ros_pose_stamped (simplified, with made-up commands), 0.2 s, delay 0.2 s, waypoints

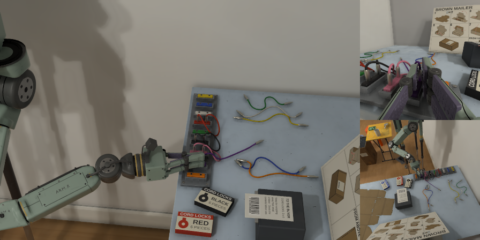R 723 -145 45, 100 6 2, 6 -100 0, 7. Base. Camera 573 -1135 1015, 8 76 -64, 100 -10 0
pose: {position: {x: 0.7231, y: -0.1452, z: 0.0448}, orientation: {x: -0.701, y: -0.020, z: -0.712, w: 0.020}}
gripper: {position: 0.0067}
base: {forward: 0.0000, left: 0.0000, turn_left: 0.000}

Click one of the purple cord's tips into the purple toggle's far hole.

pose: {position: {x: 0.7228, y: -0.1471, z: 0.0427}, orientation: {x: -0.706, y: -0.016, z: -0.707, w: 0.016}}
gripper: {position: 0.0199}
base: {forward: -0.0001, left: 0.0005, turn_left: 0.000}
